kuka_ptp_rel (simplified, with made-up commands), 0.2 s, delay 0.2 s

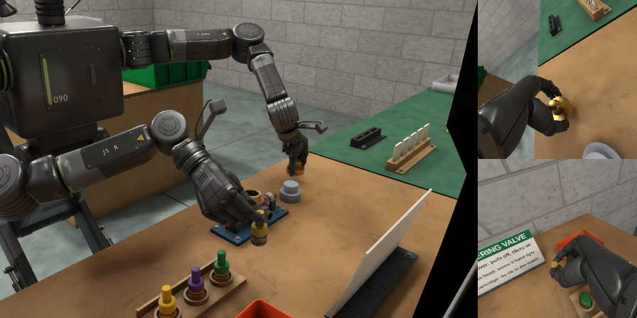R joints 63 11 -61 85 8 -75 120, 647 26 169, 50 55 -67, 74 -68 0, 2, tips 15 36 123, 16 59 125, 6 46 62, -10 42 56, -22 42 51. L joints 100 58 -123 93 69 -92 142, 439 469 47, -1 0 -100, 24 -97 0, 46, tips 15 -13 124, 23 -74 125, 6 -75 126, -10 -43 56, -22 -42 51. Torso joints 287. Base. Camera 1042 -486 563, -60 69 -40, 75 66 2

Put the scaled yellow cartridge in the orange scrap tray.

R: PTP_REL {A1 1.35, A2 -0.03, A3 0.78, A4 -6.84, A5 -0.86, A6 2.77, A7 1.12}
R: GRIP(0.0)
L: PTP_REL {A1 -0.17, A2 -0.06, A3 -0.04, A4 -0.12, A5 -0.02, A6 0.16, A7 0.03}
L: GRIP(31.1)
SET_torso({t1 1.0})
